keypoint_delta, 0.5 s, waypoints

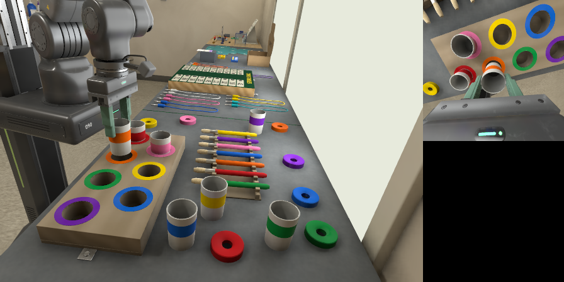R -198 263 559, 0 100 0, -30 0 -96, 51. Camera 382, 3 46 89, 100 -7 0

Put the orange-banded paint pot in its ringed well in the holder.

R501540500498499495501499503
